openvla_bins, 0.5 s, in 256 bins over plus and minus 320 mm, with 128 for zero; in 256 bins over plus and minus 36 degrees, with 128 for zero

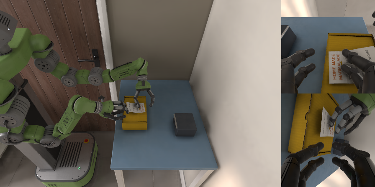R -91 102 902, 76 21 62, 55 -72 -43, 16, tips 19 -16 147, 18 16 147, -18 16 147, -18 -16 147. L 26 71 990, 10 99 -10, -100 10 -2, 56, tips 19 36 147, 18 -36 147, -18 -36 146, -18 37 147. Base. Camera 852, 2 -71 -70

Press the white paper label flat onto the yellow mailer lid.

132 129 121 128 127 127 53 128 125 128 128 131 128 128 131 128 128 126 128 128 125 124 128 126 126 86 128 125 128 128 131 128 128 131 128 128 128 128 128 128 128
